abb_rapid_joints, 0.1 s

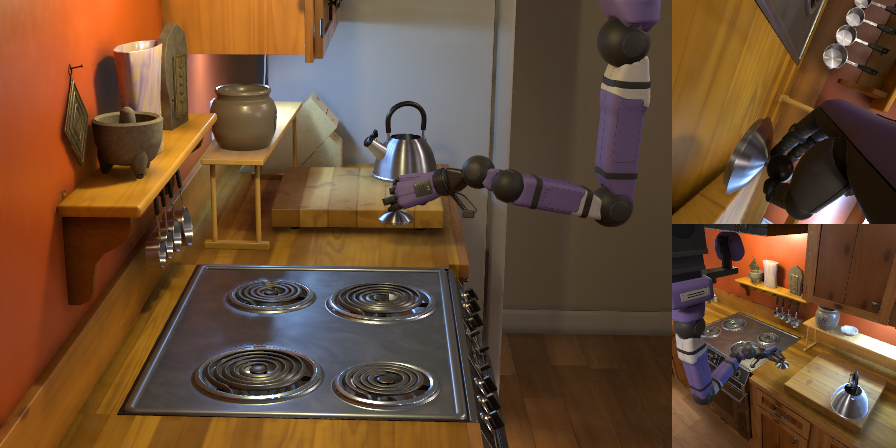R joints -14 -5 117 40 -39 -93, 495 -69 107, 47 -78 -40, 84 54 -7, 19, tips 15 27 122, 24 61 122, 6 61 123, -8 28 65, -17 31 56. Torso joints 537. Base. Camera 445 2473 809, 7 -96 -28, -100 -7 0
MoveAbsJ [-13.7,-5.5,117.1,40.0,-39.0,-93.4], vmax, fine, tool0;
g_MoveTo 19.4;
Set_thumb [15.2,26.6,121.9];
Set_index [24.4,61.1,122.4];
Set_middle [6.0,60.8,122.7];
Set_ring [-8.0,28.4,64.7];
Set_little [-17.2,31.0,56.3];
Set_torso [536.8];
Set_base [0.0,0.0,0.0];

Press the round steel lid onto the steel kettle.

MoveAbsJ [-3.0,-6.6,122.3,30.5,-44.6,-92.1], vmax, fine, tool0;
g_MoveTo 4.4;
Set_thumb [17.1,49.5,113.7];
Set_index [22.0,49.3,118.8];
Set_middle [5.3,50.0,117.5];
Set_ring [-8.1,28.6,64.2];
Set_little [-16.6,30.7,57.4];
